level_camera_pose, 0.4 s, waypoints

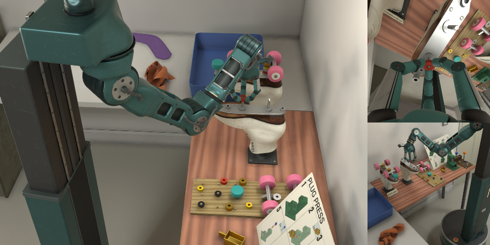R 183 982 1304, 0 100 0, -9 0 -100, 17, tips 0 -17 152, 15 8 152, -15 8 152. Base. Camera 1261, -1 64 77, 100 2 0
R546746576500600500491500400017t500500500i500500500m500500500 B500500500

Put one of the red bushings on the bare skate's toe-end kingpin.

R546752576500600500491500400003t500510495i486492492m514492493
